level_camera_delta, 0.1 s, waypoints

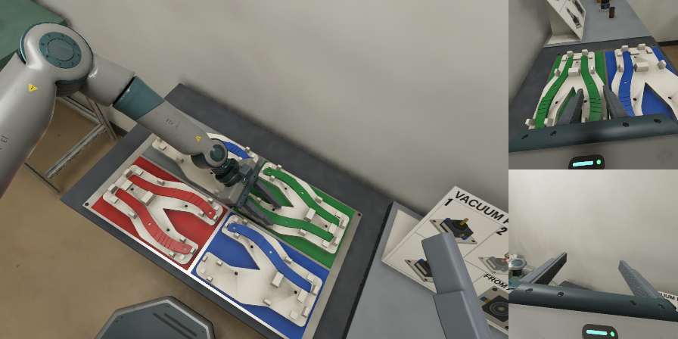R 250 235 49, 0 7 100, 97 24 -2, 128. L 149 764 270, 70 63 -32, -42 0 -91, 48. Base. Camera 803, 11 88 47, 99 -13 0

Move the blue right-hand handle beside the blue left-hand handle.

R500500499500500500500 L485488506500474501500 B500500500
